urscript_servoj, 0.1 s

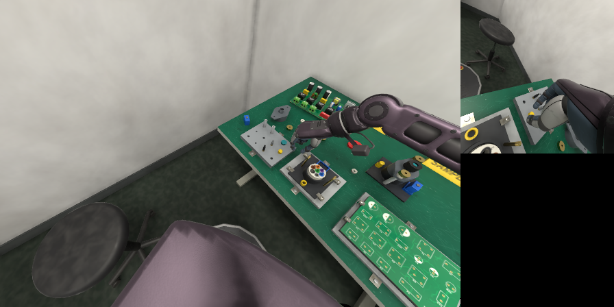R joints 91 37 -96 100 114 -56 -42, 452 -12 864, 0 0 -100, -13 99 0, 7, tips 13 26 104, 13 53 105, 6 37 62, -8 33 55, -18 33 50. Torso joints 551. Base. Camera 111 34 1258, 47 28 -84, 51 -86 0
servoj([1.5961, 0.6441, -1.6715, 1.7520, 1.9959, -0.9706, -0.7403])
rq_move(234)
set_thumb([0.013, 0.026, 0.104])
set_index([0.013, 0.053, 0.105])
set_middle([0.006, 0.037, 0.062])
set_ring([-0.008, 0.033, 0.055])
set_little([-0.018, 0.033, 0.050])
set_torso([0.551])
set_base([0.000, 0.000, 0.0000])

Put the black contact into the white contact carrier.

servoj([1.6257, 0.4804, -1.6939, 1.6766, 1.9851, -0.9204, -0.6529])
rq_move(233)
set_thumb([0.013, 0.025, 0.104])
set_index([0.013, 0.054, 0.105])
set_little([-0.018, 0.032, 0.050])
set_torso([0.544])
set_base([0.000, 0.000, 0.0002])
